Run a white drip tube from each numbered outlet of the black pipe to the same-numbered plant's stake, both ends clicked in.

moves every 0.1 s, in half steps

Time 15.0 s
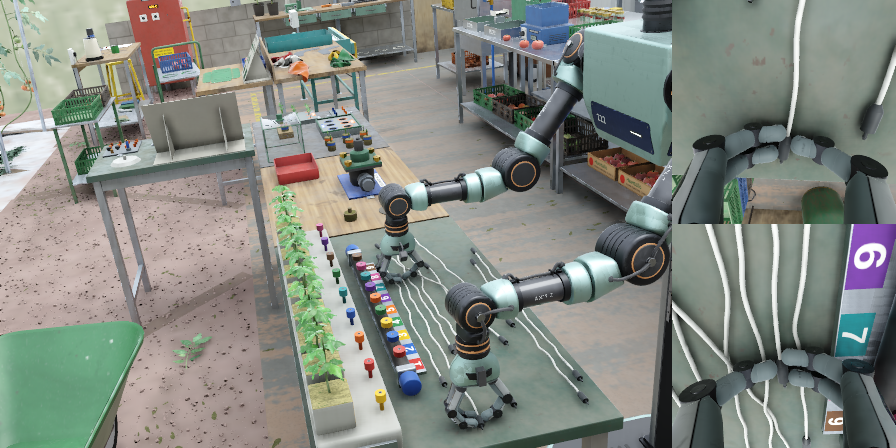C523 R517712635499600508401500484007t500485629i512506631m488511631e596647645 L540712494501600491599500516007t500515630i512494630m488487630e617647519

Rt500521486i500485489m500482489 Lt500478485i500514490m500518490
Rt500522484i500483487m500481488 Lt500478483i500517488m500519488
R504502501 Lt500480485
Ri500482487 Lt500480485
Rt500521484i500482488m500481488 Li500518489
Lt500479485
hold
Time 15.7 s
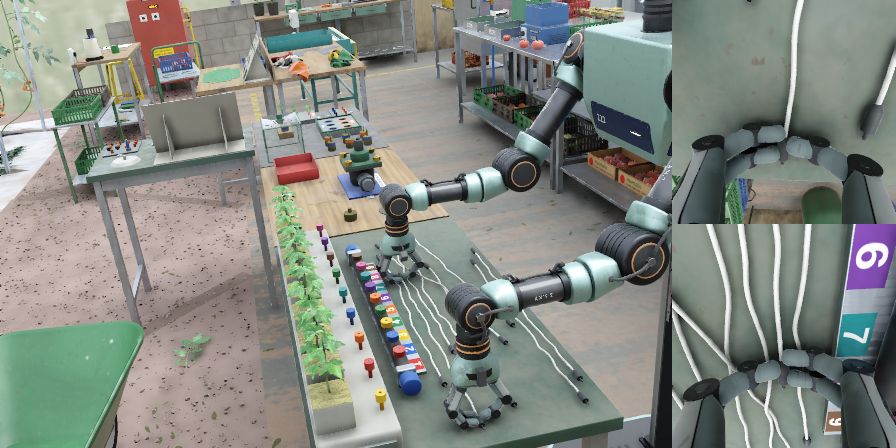C523 R517712635499600508401500484002t500488628i512506630m488510630e597647645 L540712494501600491599500516002t500510628i512493630m488489630e617647519

hold
R509484502490506502500 L507482504508496506500
R517466504479512507500 L515464513515490513500
R534446506472514511500 L529444528523484519500t500482486i500517489m500517490
R553434506467516510500 L546434546528482522500t500484489i500515491m500515492
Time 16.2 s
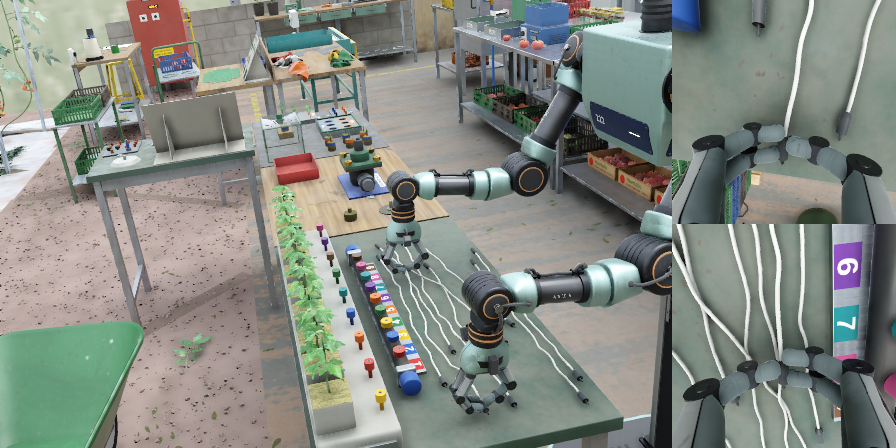C523 R522704635493600493401492493002t500488628i512506630m488509630e603653650 L544704498491600504597508525002t500510628i512493630m488489630e625651516

R568430508466518511500 L560428561528482522500t500482486i500517489m500517490
R578432508466518511500 L567430572528484522500t500479484i500519487m500520488
R584436506466518511500 L570434582530482521500
R588438507464518511500 L575436587532482521500
R592440506462520512500 L577438588533480525500t500479483i500519487
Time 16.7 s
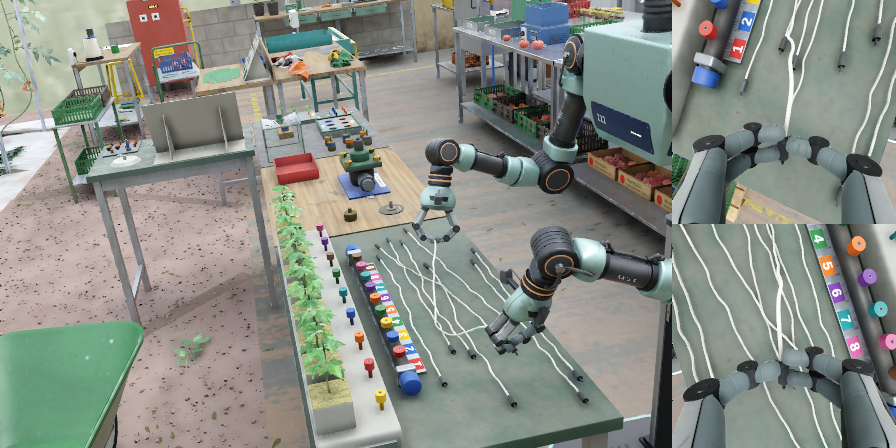C523 R543686636478591465403482514002t500488628i512506630m488509630e626661670 L562686519469591526588518543002t500510629i512493630m488489631e653657508

R590444507460520512500 L574444585535480526500
R569460504462518512500 L559460566532482523500
R546474501467516510500 L540474544528484520500
R523488501475512506500 L518488522522488515500
R508496500483508504500 L506496509515492511500t500479484m500519488
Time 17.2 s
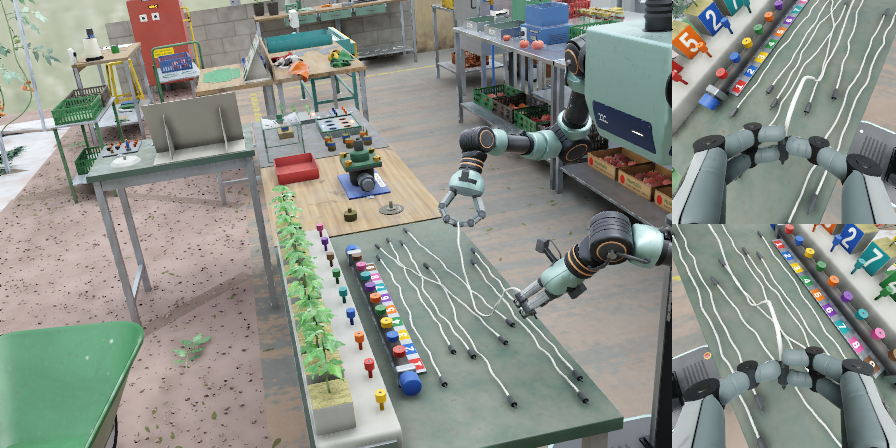C523 R556678636464576446408480533002t500488628i512506630m488509630e646651701 L573678532449576540577520560002t500510629i512493630m488489631e679650497

R502500500490504502500 L502500501510496506500t500482487i500516490m500517490
Lt500484489i500514491m500515491
R502498501
hold
hold
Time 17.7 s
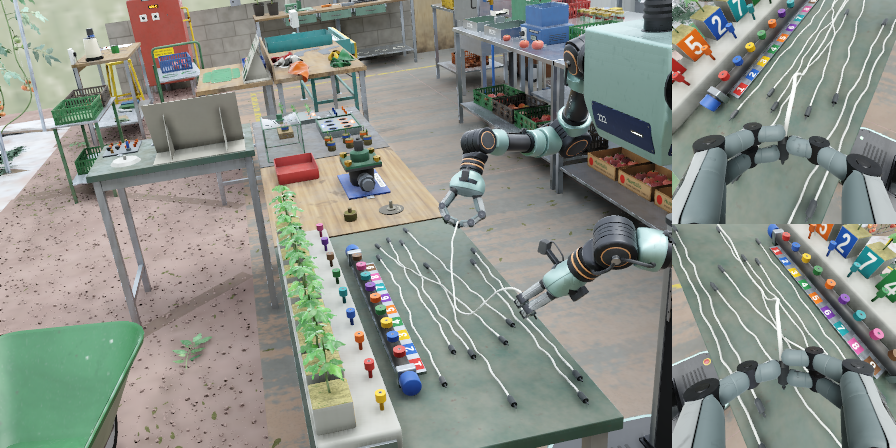C523 R556678636463574444408481535002t500488628i512506630m488509630e648649704 L573678532447574541576520562002t500511629i512493631m488489631e681648495

Rt500522483i500481487 B500499500
B502491500
B505477500
B509462500
B512451500
